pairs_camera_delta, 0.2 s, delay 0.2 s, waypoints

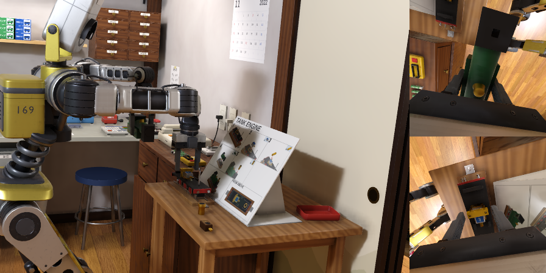R -63 107 1828, -7 98 18, 92 0 39, 60. L -235 -17 1908, -7 98 18, -92 0 -39, 56. Base. Camera 537, 7 -98 -19

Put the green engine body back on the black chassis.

R: position x=+1 y=-11 z=-5 rotation rx=+0.0 ry=-0.4 rz=-0.4 | L: position x=+0 y=-1 z=+0 grip=-11 | base forward=+0 left=+0 turn_left=+0.0
